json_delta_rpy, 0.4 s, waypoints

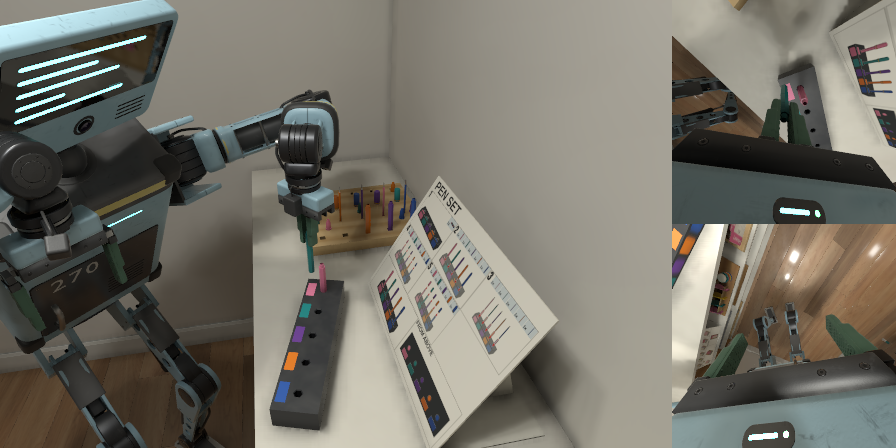R 347 -115 1065, 0 0 -100, 0 -100 0, 110. L 419 293 965, -1 0 -100, 100 -6 -1, 11. Base. Camera 951 -259 1489, -54 65 -54, 79 62 -4

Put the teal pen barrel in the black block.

{"right": {"position": {"x": 0.1, "y": 0.0, "z": -0.2}, "rotation": {"roll": 0.1, "pitch": 0.0, "yaw": 0.0}}, "left": {"position": {"x": 61.9, "y": -56.3, "z": -1.1}, "rotation": {"roll": -0.2, "pitch": -0.2, "yaw": 2.9}, "grip": 0.00}, "base": {"forward": -0.5, "left": 0.2, "turn_left": 0.0}}
